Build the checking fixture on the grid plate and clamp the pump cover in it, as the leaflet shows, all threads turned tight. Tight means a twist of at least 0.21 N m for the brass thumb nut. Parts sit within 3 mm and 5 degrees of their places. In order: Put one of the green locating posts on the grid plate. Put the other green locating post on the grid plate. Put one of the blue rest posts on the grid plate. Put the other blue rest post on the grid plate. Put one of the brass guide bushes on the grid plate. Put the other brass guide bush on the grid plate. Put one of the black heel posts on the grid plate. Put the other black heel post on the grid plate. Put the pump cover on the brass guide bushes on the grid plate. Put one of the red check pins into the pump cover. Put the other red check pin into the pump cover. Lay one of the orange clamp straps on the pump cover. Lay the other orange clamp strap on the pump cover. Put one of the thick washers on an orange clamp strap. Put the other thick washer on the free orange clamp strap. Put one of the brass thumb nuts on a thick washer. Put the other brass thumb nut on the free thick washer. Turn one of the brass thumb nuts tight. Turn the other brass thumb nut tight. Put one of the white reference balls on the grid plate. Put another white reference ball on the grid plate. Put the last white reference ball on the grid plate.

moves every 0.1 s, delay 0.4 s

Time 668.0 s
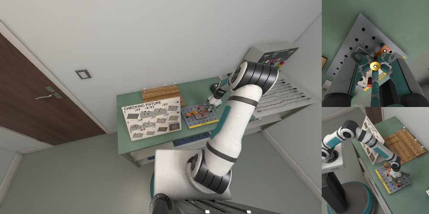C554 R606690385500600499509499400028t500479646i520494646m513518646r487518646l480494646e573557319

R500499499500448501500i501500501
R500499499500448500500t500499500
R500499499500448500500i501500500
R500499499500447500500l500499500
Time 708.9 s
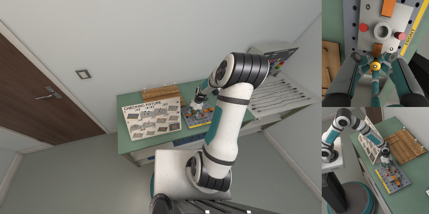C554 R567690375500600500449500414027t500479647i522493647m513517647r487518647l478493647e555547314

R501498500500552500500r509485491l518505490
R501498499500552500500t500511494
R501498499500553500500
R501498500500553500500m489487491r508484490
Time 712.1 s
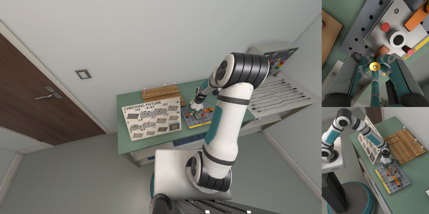C554 R567691375500600500500500400022t500481645i518495645m511515645r488516645l481494646e555547314

R500499499500494500500i500500499m500500499l500500499
R500499499500482500500t500499499i501500499m500500499r500500499l500500499
R500499499500463500500t500499499i501499499m501501499r499501499l499500499
R500499499500451500500t500498500i501499500l498500500
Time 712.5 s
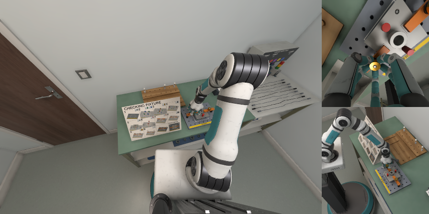C554 R567691375500600500502500400025t500480646i519494646m511516646r488517646l480493647e555547314

R501499499500448500500t500499500i501499500r499501500
R501499499500448500500
R501499499500448500500m501501500
R500499499500448500500t500499501i502499501m502502501r499501501
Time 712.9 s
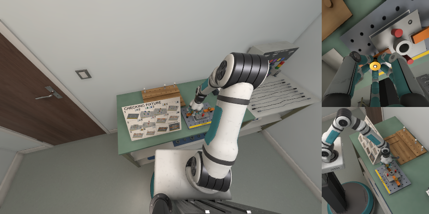C554 R567691375500600500540500409027t500478645i520494645m512517645r487518645l479493645e555547315

R500499499500448501500t500498501r499502501l499499501
R500499499500448501500i502499501m501502501
R501499499500448500500m501501501
R501500499500448500500t500499500l499500500
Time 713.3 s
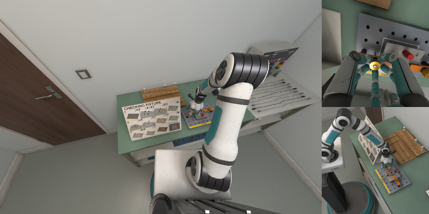C554 R568690375500600500589500455029t500477646i521493645m513518645r486518645l478493646e555547314

R500500499500448500500i501500500
R500499499500448500500
R500499499500447500500
R501499499500447500500
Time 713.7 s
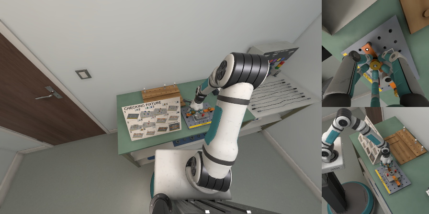C554 R567690375500600500591500541033t500475646i523492646m514520646r486520646l477492647e555547314

R501499499500448500500
R501499499500448500500
R500499499500448500500
R500499499500448500500
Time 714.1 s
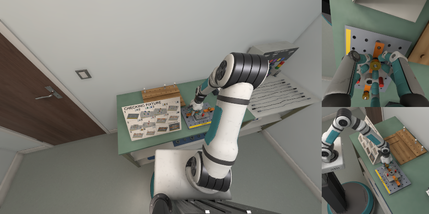C554 R567691375500600500544500590034t500475646i524492646m515520647r486520646l476492646e555547314

R500499499500448500500
R501499499500448500500
R501499499500448500500
R501499499500448500500
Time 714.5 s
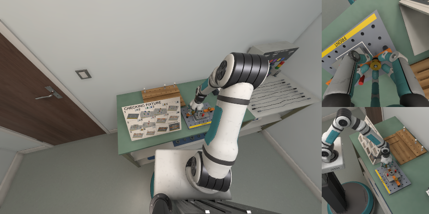C554 R567690375500600500458500591034t500475646i524492646m515520647r486520646l476492646e555547314

R500499499500448500500
R500500499500448500500
R500500499500448500500
R501499499500447500500
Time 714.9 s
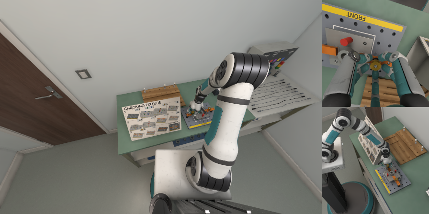C554 R568690375500600500406500535034t500475646i524492646m515520647r486520646l476492646e555547314

R501499499500447500500
R500499499500448500500
R500499499500455500500
R500499499500474500500
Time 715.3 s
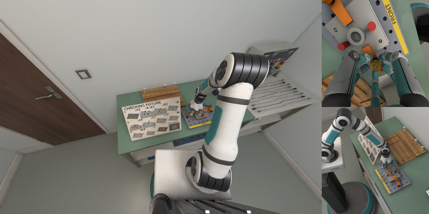C554 R567691375500600500406500467034t500475646i524492646m515520647r486520646l476492646e555547314

hold
hold
hold
R501499499500502500500t500504500i497501500m497497500r502497500l504501500
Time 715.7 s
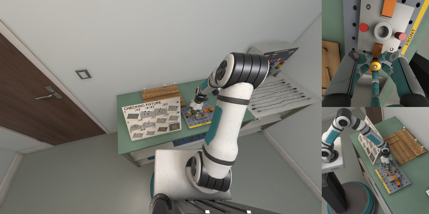C554 R567690375500600500458500409034t500475646i524492646m515520647r486520646l476492646e555547314

R501499499500505500500i496501500m497496500
R501499499500510500500t500505500i496501500m497496500r503497500l505501500
R500500499501526500500t500501499i498501499m498498499r501498499l502501499
R500500499501542500500t500505497i493502496m495494496r504494496l507503496
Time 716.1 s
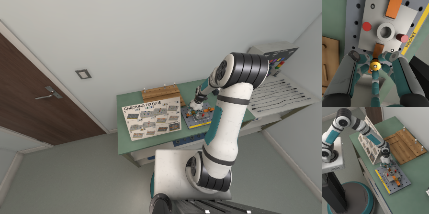C554 R567690375500600500460500408034t500475646i524492646m515520647r486520646l476492646e555547314

R501499499500550501500t500508496i489504494m492490493r507490494l512504493
R501499499500551501500t500512494i485505492m490487491r509487492l516504491
R501498499500541500500t500512494i484505491m489486490r510486491l518503490
R501498499500527500500r509486491
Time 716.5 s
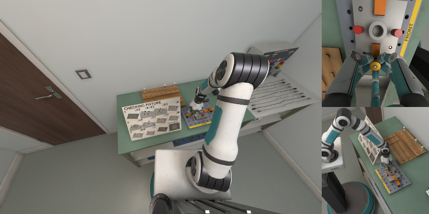C554 R567691375500600500442500419026t500479646i520494646m512517647r488518646l480493647e555547314

R501498500500519500500
R501498500500517500500t500508496i490503494m493490493r506490494l513501493
R501498499500517500500i489504494m492489493r507489494l514501493
R501498499500517500500t500510495i487504493m491488492r508487493l516502492
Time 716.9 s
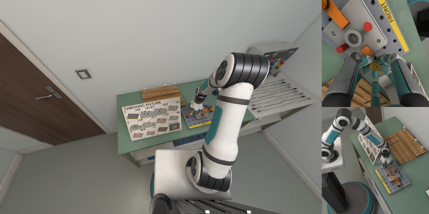C554 R567691375500600500403500475022t500481645i518494645m511515645r489516645l481495645e555547314

R501498499500525500500t500511494i485505491m489486490r509486491l518502490
R501498499500539500500l518502491
R501498499500542500500
R501498499500532500500
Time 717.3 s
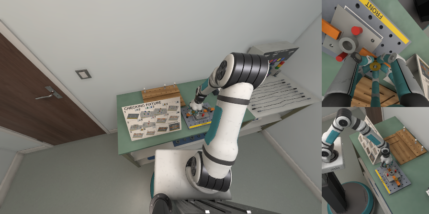C554 R567691375500600500400500506023t500481645i518494645m511515645r489516645l481495645e555547314

R501498499500522500500
R501498499500518500500
R501498499500517500500
R501498499500517500500
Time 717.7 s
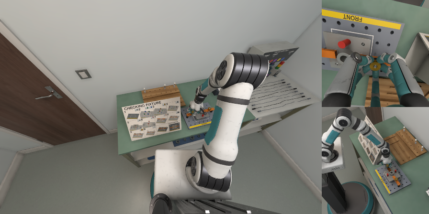C554 R567691375500600500414500550022t500481645i518494645m511515645r489516645l481495645e555547314

R501498499500520500500
R501498499500533500500
R501498499500546500500r508486491l518501490
R501498499500551500500
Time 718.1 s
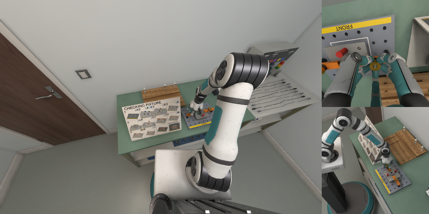C554 R567691375500600500435500576022t500481645i518494645m511515645r489516645l481495646e555547314

R501498499500552500500
R501498499500552500500
R501498498500551500500
R501498498501541500500
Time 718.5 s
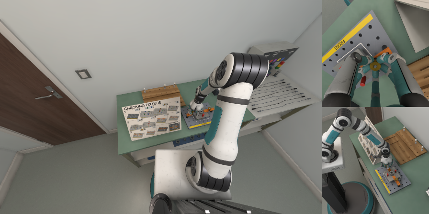C554 R567691375500600500475500597022t500481645i518494645m511515645r489516645l481494646e555547314

R501498498501527500500
R501498498500519500500
R501498499500517500500
R501498499500517500500
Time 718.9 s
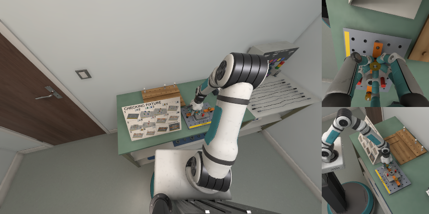C554 R567691375500600500557500582022t500481645i518494645m511515645r489516645l481494646e555547314

R501498498500517500500t500510495i487504493m490489492r507488493l516501492
R501498498500517500500t500508496i489503495m492491494r505490495l513500494
R501498498500517500500t500510495i488504493m491490493r506489493l515500492
R501498498500517500500t500511494i485505492m490488492r508487492l517501491
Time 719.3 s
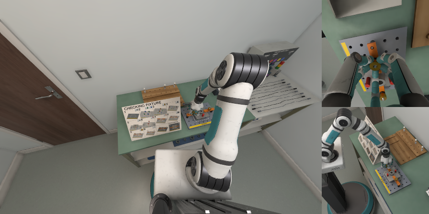C554 R567691375500600500579500561022t500480645i518494645m511515645r489515645l481494646e555547314

R501498498500517500500t500512493i484505491m489487491r508487491l518502490
R501498498500517500500
R500498498500517500500
R500498498500522500500
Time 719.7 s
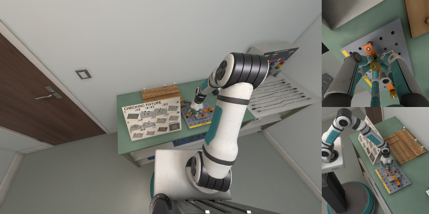C554 R567691375500600500592500539022t500480646i518494645m511515645r489515645l481493646e555547314

R501499499500496500500
hold
hold
Ri484503491m492487491r509488492
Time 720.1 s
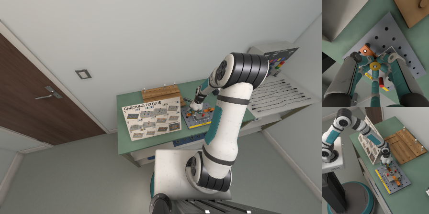C554 R567691375500600500599500513022t500480645i518494645m511515646r489515645l481493646e555547314

hold
Rt500509496i489501495m495491495r506493496l513502494
R500499499500501500500i490501495m495492495r506494496l512502494
R500499499500503500500
